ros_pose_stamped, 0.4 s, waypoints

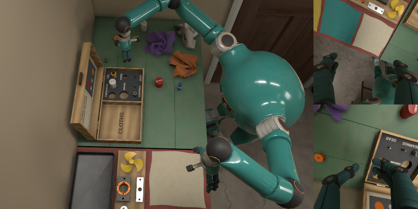R 544 -406 879, 0 -1 -100, 4 100 -1, 30, tips 0 -24 145, 12 23 147, -12 23 147. L 445 297 1095, 0 0 -100, 0 -100 0, 126, tips 0 75 145, 12 -74 147, -12 -74 147. Base. Camera 722 465 2126, -17 -40 -90, -95 32 4
right_pose: {position: {x: 0.5437, y: -0.4059, z: 0.8791}, orientation: {x: 0.022, y: 1.000, z: -0.005, w: 0.001}}
right_gripper: {position: 0.0296}
right_thumb: {thumb_x: 0.0000, thumb_y: -0.0238, thumb_z: 0.1452}
right_index: {index_x: 0.0115, index_y: 0.0229, index_z: 0.1466}
right_middle: {middle_x: -0.0115, middle_y: 0.0228, middle_z: 0.1468}
left_pose: {position: {x: 0.4447, y: 0.2974, z: 1.0954}, orientation: {x: 1.000, y: 0.000, z: 0.000, w: 0.000}}
left_gripper: {position: 0.1261}
left_thumb: {thumb_x: 0.0000, thumb_y: 0.0751, thumb_z: 0.1454}
left_index: {index_x: 0.0115, index_y: -0.0741, index_z: 0.1465}
left_middle: {middle_x: -0.0115, middle_y: -0.0741, middle_z: 0.1465}
base: {forward: 0.0000, left: 0.0000, turn_left: 0.000}

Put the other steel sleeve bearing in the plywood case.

right_pose: {position: {x: 0.5575, y: -0.4588, z: 0.8795}, orientation: {x: -0.116, y: 0.993, z: -0.008, w: -0.001}}
right_gripper: {position: 0.0298}
right_thumb: {thumb_x: 0.0000, thumb_y: -0.0242, thumb_z: 0.1452}
right_index: {index_x: 0.0115, index_y: 0.0227, index_z: 0.1465}
right_middle: {middle_x: -0.0115, middle_y: 0.0227, middle_z: 0.1468}
left_pose: {position: {x: 0.4447, y: 0.2974, z: 1.0952}, orientation: {x: 1.000, y: 0.000, z: 0.000, w: 0.000}}
